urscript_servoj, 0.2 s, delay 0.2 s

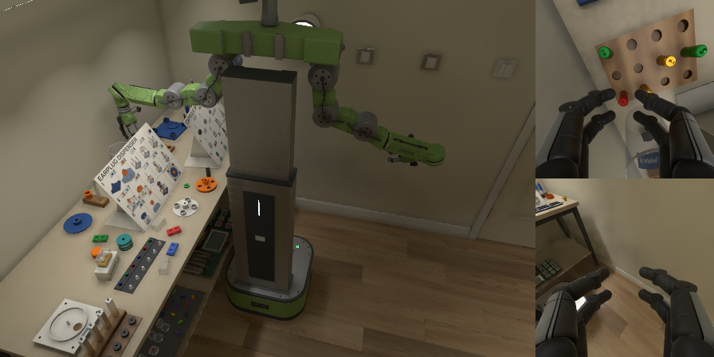R joints 88 7 54 17 106 -145 27, 264 -546 118, 67 51 -54, 60 -80 0, 40, tips 18 -28 147, 18 28 146, -18 28 146, -18 -28 147. L joints 88 31 34 28 38 -114 17, 97 756 112, 0 -1 -100, -37 -93 1, 26, tips 18 21 147, 18 -21 147, -18 -21 147, -18 21 147. Torso joints 781. Base. Camera -1248 -342 1150, 74 21 -64, 26 -97 -1
servoj([1.5407, 0.1247, 0.9494, 0.2887, 1.8475, -2.5390, 0.4728]) # right
rq_move(174) # right
set_thumb([0.018, -0.028, 0.147]) # right
set_index([0.018, 0.028, 0.146]) # right
set_middle([-0.018, 0.028, 0.146]) # right
set_ring([-0.018, -0.028, 0.147]) # right
servoj([1.5424, 0.5346, 0.6020, 0.4871, 0.6646, -1.9978, 0.3053]) # left
rq_move(203) # left
set_thumb([0.018, 0.021, 0.147]) # left
set_index([0.018, -0.021, 0.147]) # left
set_middle([-0.018, -0.021, 0.147]) # left
set_ring([-0.018, 0.021, 0.147]) # left
set_torso([0.781])
set_base([0.000, 0.000, 0.0000])

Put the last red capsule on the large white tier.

servoj([1.5406, 0.1235, 0.9501, 0.2898, 1.8470, -2.5384, 0.4727]) # right
rq_move(173) # right
set_index([0.018, 0.029, 0.146]) # right
set_ring([-0.018, -0.028, 0.146]) # right
servoj([1.5444, 0.5515, 0.5568, 0.4832, 0.6328, -1.9435, 0.2797]) # left
set_base([0.000, 0.000, 0.0001])
